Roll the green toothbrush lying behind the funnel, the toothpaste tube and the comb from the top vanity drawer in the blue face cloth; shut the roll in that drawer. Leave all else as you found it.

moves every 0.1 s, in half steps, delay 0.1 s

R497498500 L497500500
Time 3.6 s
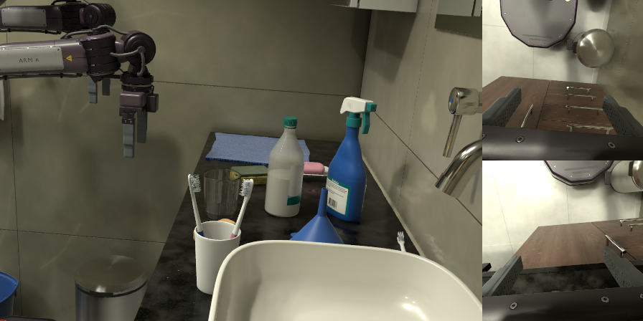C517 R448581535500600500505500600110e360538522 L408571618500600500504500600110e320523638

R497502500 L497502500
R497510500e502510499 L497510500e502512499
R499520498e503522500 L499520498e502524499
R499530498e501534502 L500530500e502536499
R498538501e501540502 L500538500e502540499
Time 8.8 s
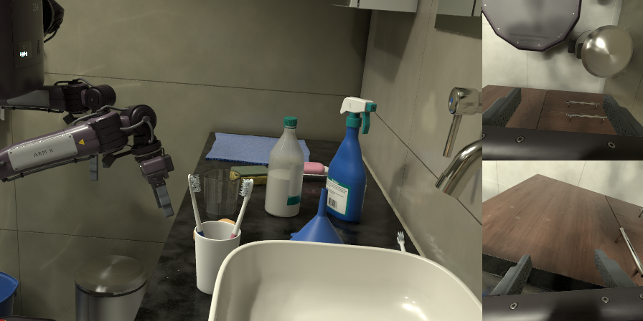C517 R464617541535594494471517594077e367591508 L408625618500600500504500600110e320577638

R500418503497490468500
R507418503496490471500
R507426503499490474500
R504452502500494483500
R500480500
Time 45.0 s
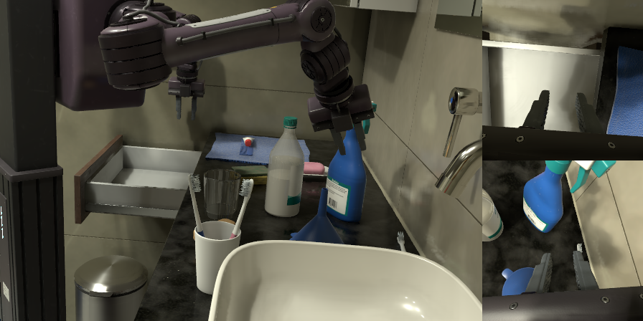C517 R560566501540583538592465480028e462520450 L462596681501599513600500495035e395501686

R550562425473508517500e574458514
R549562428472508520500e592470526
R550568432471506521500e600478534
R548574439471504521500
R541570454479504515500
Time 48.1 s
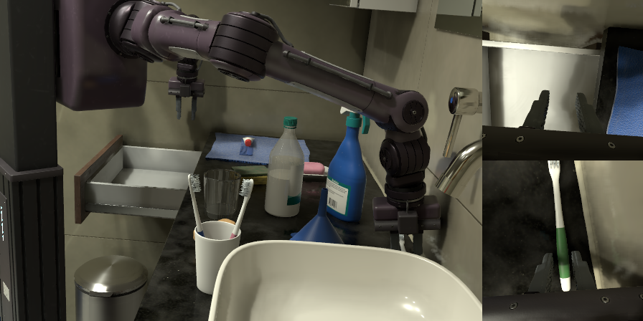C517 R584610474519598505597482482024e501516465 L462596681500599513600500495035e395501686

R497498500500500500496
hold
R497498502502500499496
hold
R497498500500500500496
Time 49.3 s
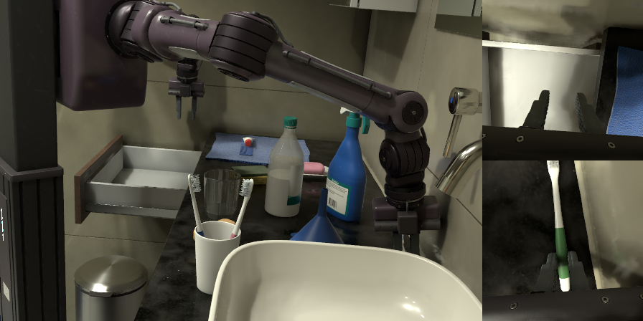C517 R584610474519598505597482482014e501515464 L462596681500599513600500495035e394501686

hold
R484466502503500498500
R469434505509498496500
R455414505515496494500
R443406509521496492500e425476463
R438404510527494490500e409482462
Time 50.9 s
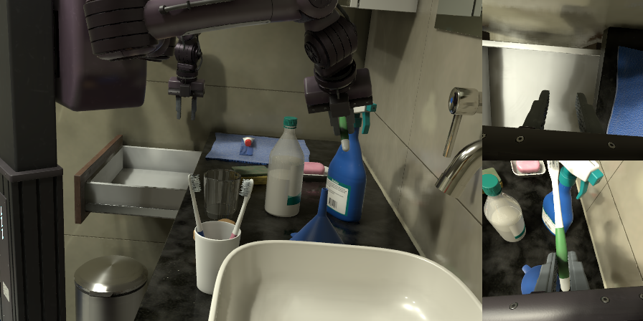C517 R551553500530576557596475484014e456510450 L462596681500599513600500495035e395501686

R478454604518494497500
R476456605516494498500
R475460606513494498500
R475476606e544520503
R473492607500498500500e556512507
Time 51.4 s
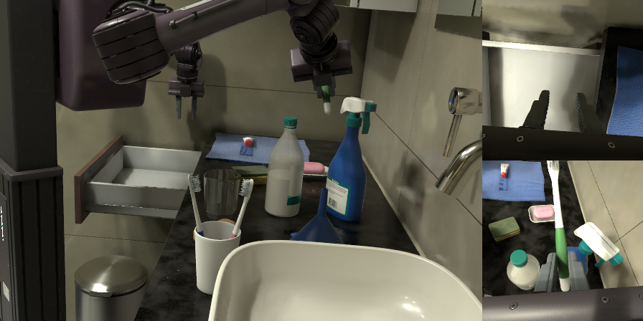C517 R546541529527567569596476486014e461518450 L462596681500599513600500495035e395501686

R472502606494498502500e570496512
R471510604492498503500e583492517
R472510606491498501500
R471518604490498503500
R469526601488498501500
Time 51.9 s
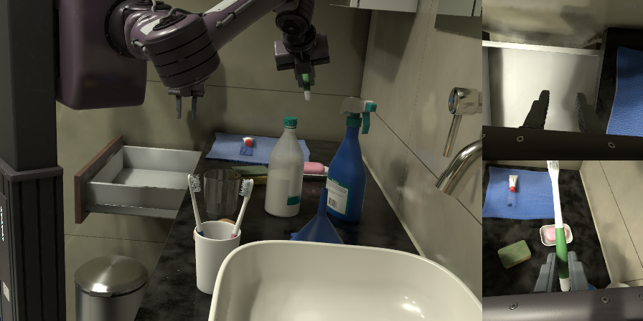C517 R539542558525571566597477489014e481517454 L462596681501599513600500495035e395501686

R469534598490500500500
R471540597490500500500
R471544594488498501500
R471546594488498501500
R471546594488500501500
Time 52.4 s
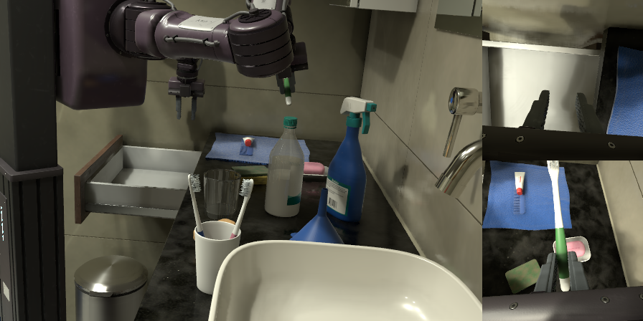C517 R532552585523578558597477493014e511514473 L462596681500599513600500495035e395501686

R469546591488500501500
R466548590486498500500e558496633 Le502500499
R464552587481500501500e544472641
R461554584477500502500e527450648
R459556581474500501500e509446651
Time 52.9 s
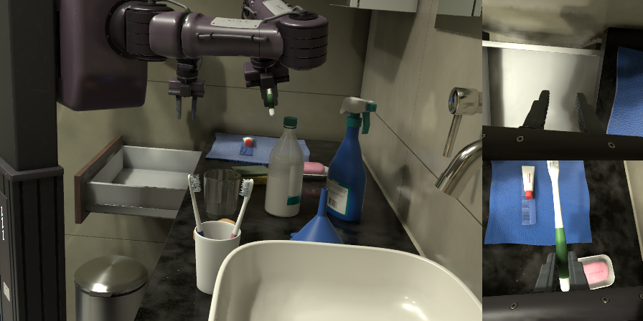C517 R524566611521586547598478496014e529513508 L462596681501599513600500495035e395501686

R461558579474500501500e488444653
R462558578474500501500e471456653
R463558575474500501500e456470649
R464566570475500503500e448498637
R469574564478500503500e442516622
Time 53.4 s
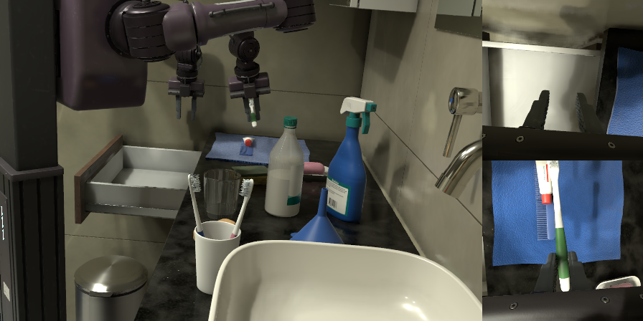C517 R514583633520595523598480501014e525500550 L462596682501599513600500495035e395500686

R478584545484500502500e446526597
R487586526491500501500e461540567
R494570509496500501500e479542537
R497546500498500501510e492530516
R499522496501500502508
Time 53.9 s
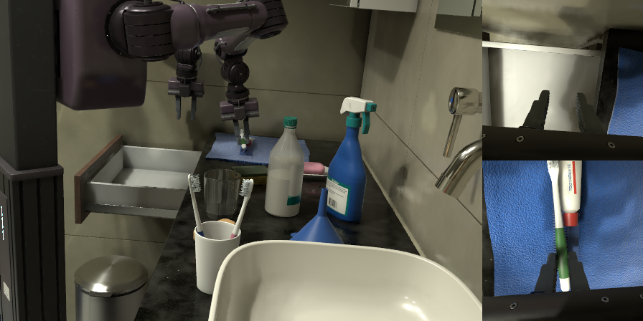C517 R509605645518598509598481503014e513507572 L462596682501599513600500495035e395500686

hold
R498500497
hold
hold
hold
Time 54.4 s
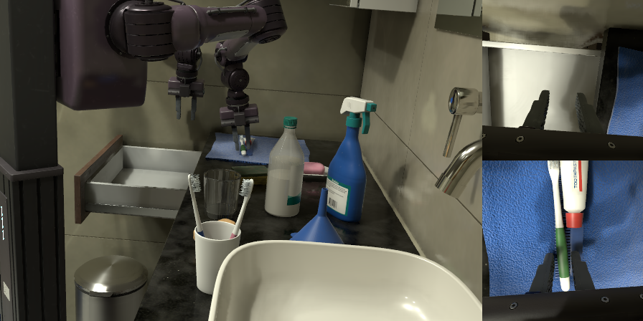C517 R509608645518598509598482503022e513509573 L462596682501599513600500495035e395500686

hold
hold
R499498496
R501498494
R501498494
hold
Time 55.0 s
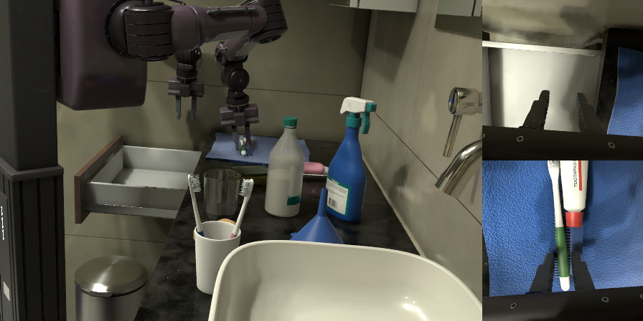C517 R509608644518598509598482503022e513509572 L462596682501599513600500495035e395500686

hold
R500474497
R495450496501504502514
R479446495500516507500
R460458492499526513500e490480507 L502498496
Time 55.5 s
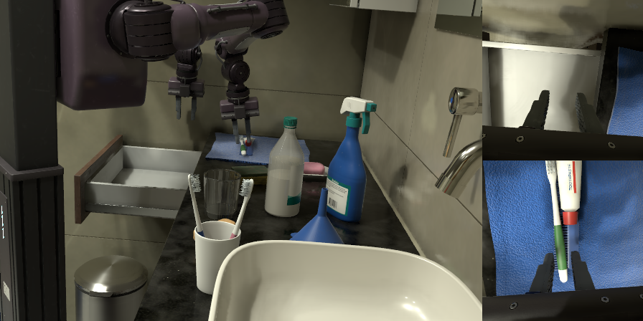C517 R508601644517598509599483501022e514506571 L462596682501599513600500495035e395500686

R445474492499530513500e485480513 L528498498
R435488492499530513500e485484513 L557498497
R434498493498530514500e483492517 L577508494
R437504494498530514500e486506518 L583518493
R444516498498524511500 L579522493503500500500
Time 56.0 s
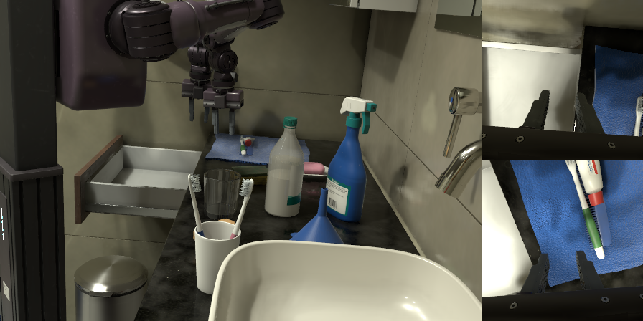C517 R493597643506600505596495473036e511501573 L475598681500599513600500495035e405500684

R457528501499518508500 L567518494
R477520502 L538510495
R490506500
R499498498500502500500
L498496497
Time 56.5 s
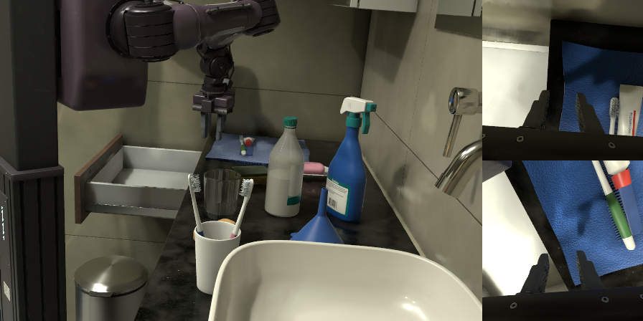C517 R485601644502600503593499462036e509506577 L487601681500599514600501495035e419503680

hold
R500500497
hold
hold
R500500497
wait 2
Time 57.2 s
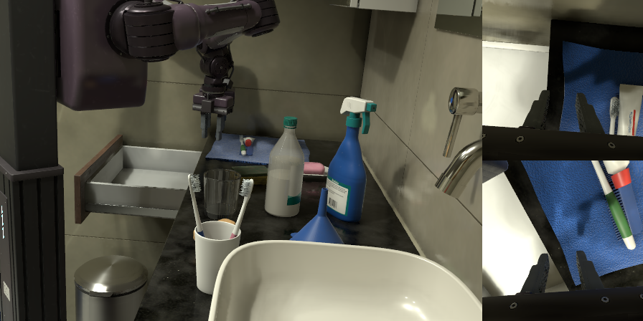C517 R485601644502600503592500461036e509506577 L487601681500599514600500495035e419503680

hold
R499522496 L507524495
R500546493501498502500 L513546494499500498500
R501548494 L509548496
R500532497 L503534498
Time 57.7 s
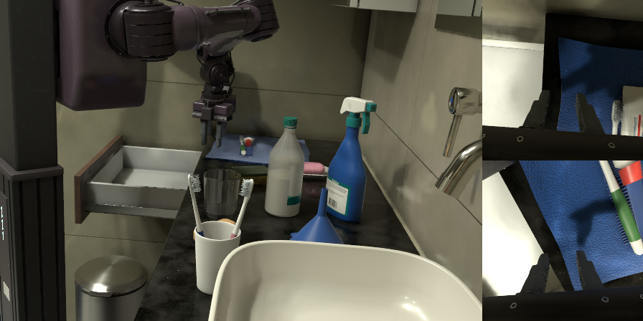C517 R485608643501600503593500462036e509509577 L488608680501599514600500495035e421506679

R499516496 L499516496
L498502497
hold
R499502498500500500464 L499502498500500500465
hold
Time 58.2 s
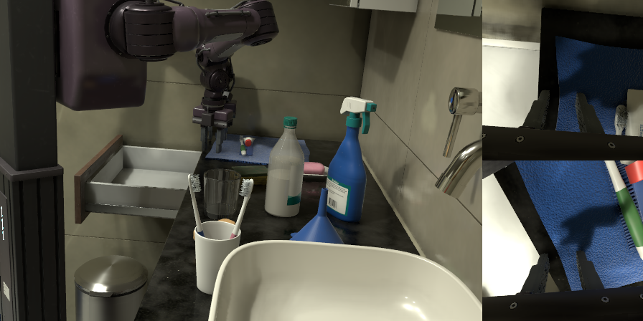C517 R485611643501600503593500462036e509511578 L489611680501599514600499495035e422509679

hold
hold
hold
hold
hold
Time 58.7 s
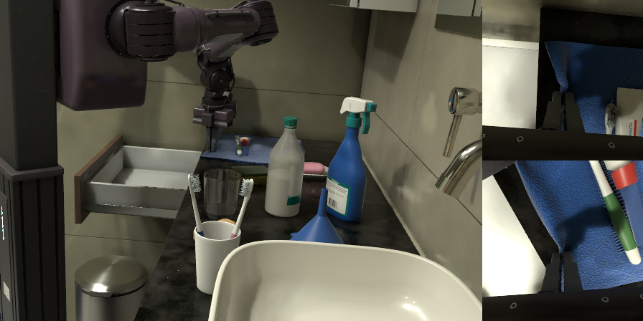C517 R486611643502600503593500462003e509511578 L489611680502599514600499495004e422509679

hold
hold
R479490498 L476490497
R456478500 L453478499
R438476500 L435476502
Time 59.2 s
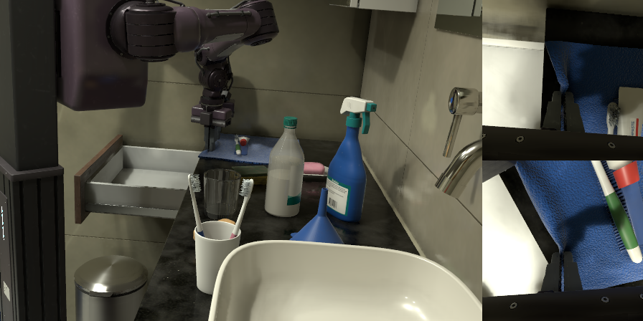C517 R483610643501600503593500462003e509511578 L486609680501599514600499495004e420508680

R433480499 L428480502
R443476499 L437478501
R464468498 L458470500
R505460497e499470496 L502460496e504478495
R543458494e508456484 L543454494
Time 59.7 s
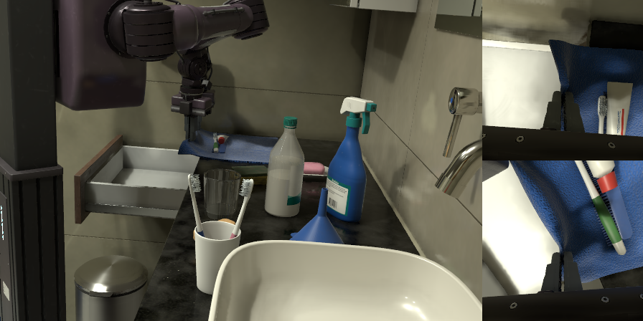C517 R469602644501600503593500462003e504509582 L471603681502599513600499495004e404505685

R566462493e519462474 L564460494502500503500
R570474492500500503500e524476471 L570474495501500504500
R570496495500500507500 L568498496500500507500
R564516496501500509500 L564516496501500509500
R549528497501500509500 L551526496501500509500
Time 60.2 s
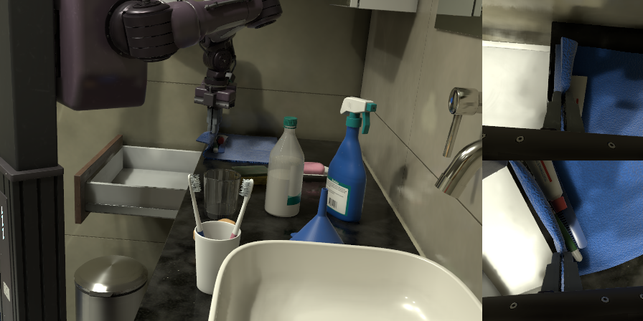C517 R487597643498600503593504462003e509501575 L489597680497599514600504495004e420501679

R533528494501500509523 L533528494501500509522
R515518494 L514516495
hold
L496498498
hold
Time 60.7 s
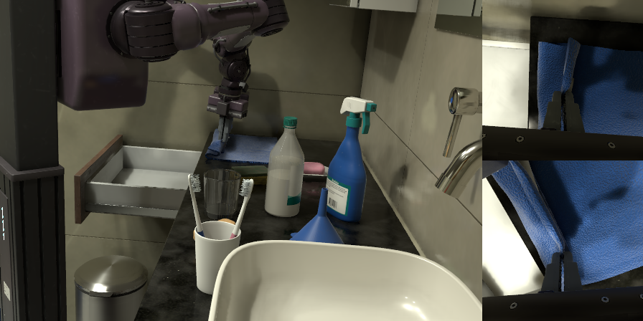C517 R493602643493600504592508462011e513505572 L495602680492599514600508495004e432505672

hold
hold
hold
hold
hold
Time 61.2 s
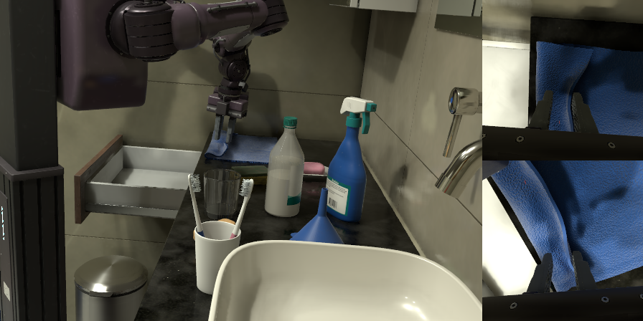C517 R493602643493600504592508462026e513505572 L495602680492599514600508495026e432505672

R503496498499500498510 L503496498499500498510
R532492497500500490500 L532492497500500490500
R565486495501500480500 L564486496502500482500
R590488492500500473500 L589488494501500474500
R600494493501500470500 L600494493502500469500
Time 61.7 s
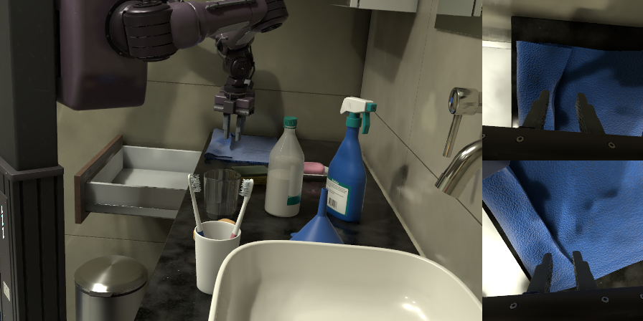C517 R503600643503600504593499462028e513503572 L505600680502599514600499495036e433505671

R605498492502500469500 L603496493504500468500
R603496493501500467500 L603496493504500468500
R593496493501500470500 L595496492504500470500
R577496494501500474500 L579498493503500473500
R544498496501500484500 L544496496
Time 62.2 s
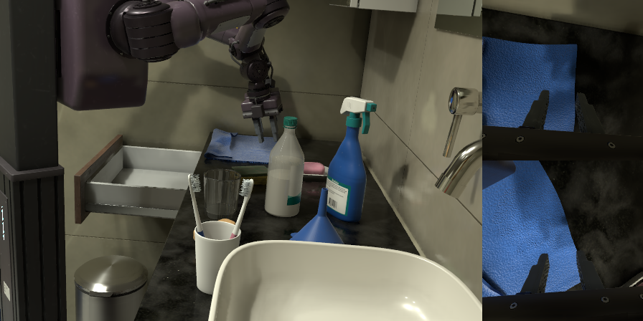C517 R530600641531595505589473462036e512500571 L532600678529594517596472495036e440510666

R513498498 L513496498501500494500
hold
R496498498
hold
hold
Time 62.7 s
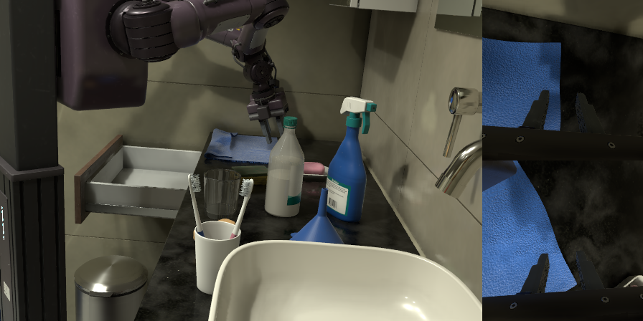C517 R534599641535594505587470462036e512500571 L536599678533593517594467495036e441512664

hold
R496498498 L496500498
hold
hold
hold
R504522492500500493500 L507518500500498493500
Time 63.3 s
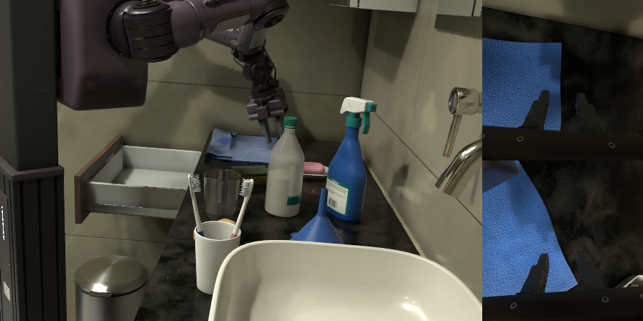C517 R534599641535594505587470462036e512500571 L536600678533593517594467495036e441512665

R511542487500500486500 L514538500501498487500
R510544490e501538509 L512542499500498490500
R505530497e503534505 L506528498
R493516497501500504500e503520500 L492516496501500504500
R479504498503500510500e505510497 L476504497501500512500
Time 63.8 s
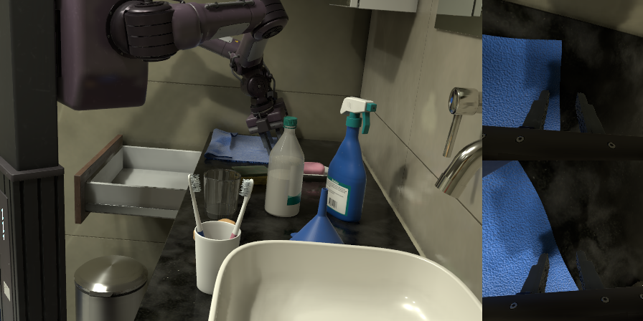C517 R536608640540591505585464462036e512506573 L539608678538591518592462496035e441518665

R469506498502500516500 L467504499500500517500
R466506500501500519500 L464506501501500519500
R463506499499500520500 L462506502501500519500
R460506499499500520500 L461504501502500520500e520494476
R461506501499500520500 L461504501501500522500
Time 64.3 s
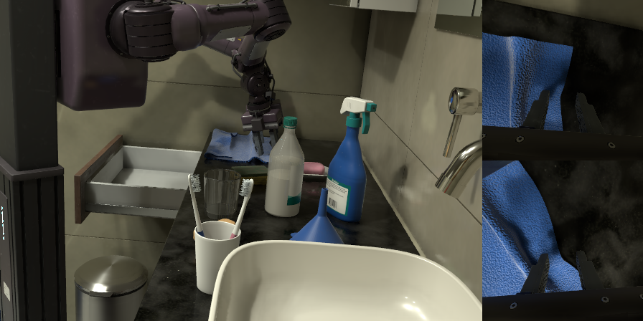C517 R528609640526596506590478462036e514507571 L530609679524595518597477496035e443517663

R463506499499500520500 L461504501499500520500
R463506499501500519500 L461504501501500519500
R463506499501500519500 L463504499501500519500
R464506498500500517500 L466504500502500516500
R472504498500500514500 L472504498502500513500
